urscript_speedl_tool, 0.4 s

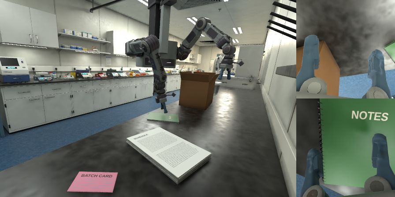R 125 301 960, 24 97 4, 16 0 -99, 72. L 519 62 968, 0 100 0, -91 0 -42, 72. Base. Camera 356, 1 23 97, 100 -4 0

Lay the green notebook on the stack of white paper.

speedl(in_tool([-0.015, 0.057, 0.000, 0.00, 0.00, 0.00]), a=5) # right
rq_move(0) # right
speedl(in_tool([0.000, 0.000, 0.000, 0.00, 0.00, 0.00]), a=5) # left
rq_move(0) # left
set_base([0.000, 0.000, 0.000])
